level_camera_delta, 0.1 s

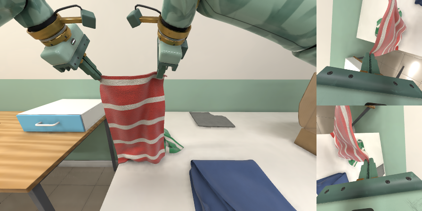R 6 20 362, -19 70 69, -1 -70 71, 3. L -201 24 356, 19 71 68, 0 69 -73, 3. Base. Head 0 20. Camera 429, 0 34 94, 100 0 0

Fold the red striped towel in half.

R500516479495500500498 L500516479495501500497 B500500500 E500501
